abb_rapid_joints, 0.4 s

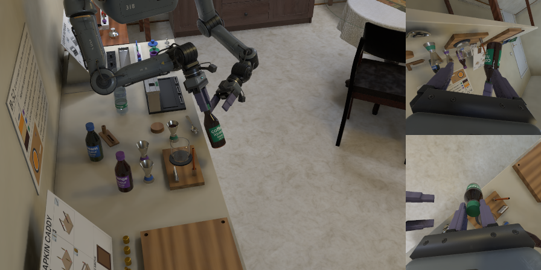R joints 33 8 -76 105 71 -98 145, 447 37 232, 48 9 -87, 61 -75 25, 31. L joints -17 17 7 100 -66 0 -30, 374 135 142, 44 -84 -32, 83 24 50, 88. Torso joints 699. Base. Camera 1696 -693 1251, -68 39 -62, 51 86 -3
T_ROB_R: MoveAbsJ [32.6,8.4,-75.9,104.9,70.7,-97.6,145.1], vmax, fine, tool0;
T_ROB_R: g_MoveTo 30.9;
T_ROB_L: MoveAbsJ [-17.4,16.5,7.3,99.7,-66.1,0.4,-30.3], vmax, fine, tool0;
T_ROB_L: g_MoveTo 87.6;
Set_torso [698.7];
Set_base [0.0,0.0,0.0];

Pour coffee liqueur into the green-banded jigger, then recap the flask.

T_ROB_R: MoveAbsJ [32.2,4.8,-59.5,95.1,69.9,-98.3,138.9], vmax, fine, tool0;
T_ROB_R: g_MoveTo 20.3;
Set_base [0.1,0.1,0.0];
